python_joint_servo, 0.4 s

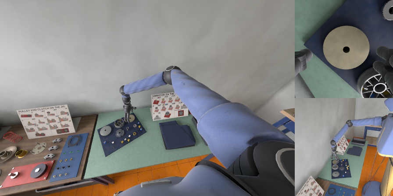R joints 80 14 -115 74 -61 -2 1, 817 -28 838, -1 1 -100, -87 50 1, 115, tips 0 -70 177, 15 68 178, -15 68 178. Torso joints 913. Base. Camera 139 -28 1733, 69 -21 -69, -29 -96 0
arm.servo_j([1.397, 0.250, -2.008, 1.293, -1.064, -0.030, 0.021])
arm.gripper.move(0.115)
arm.move_thumb(0.000, -0.070, 0.177)
arm.move_index(0.015, 0.068, 0.178)
arm.move_middle(-0.015, 0.068, 0.178)
torso.move(0.913)
base.move(0.000, 0.000, 0.000)

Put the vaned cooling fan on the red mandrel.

arm.servo_j([1.387, 0.250, -2.011, 1.289, -1.056, -0.037, 0.018])
arm.gripper.move(0.116)
arm.move_thumb(0.000, -0.070, 0.176)
arm.move_index(0.015, 0.069, 0.178)
arm.move_middle(-0.015, 0.069, 0.178)
